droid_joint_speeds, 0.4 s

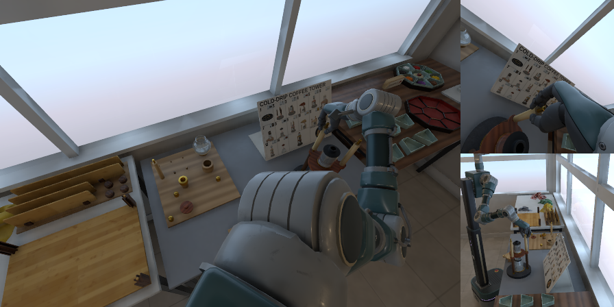R joints -38 24 91 95 56 -77 -25, 31 -689 310, 0 -4 -100, 68 -73 3, 10, tips 15 34 124, 25 55 126, 6 62 125, -10 43 56, -22 42 51. Torso joints 851. Base. Head -61 53. Camera 84 -72 844, 29 -53 -80, -88 -48 0

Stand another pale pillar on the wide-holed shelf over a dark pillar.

[0.02, -0.02, -0.03, -0.02, -0.02, 0.05, -0.03, 1.00, 0.000, 0.000, 0.000, 0.000, 0.000, 0.000, 0.000, 0.000, 0.000, 0.000, 0.000, 0.000, 0.000, 0.000, 0.000, 0.000, 0.000, 0.000, 0.000, 0.00, 0.00]
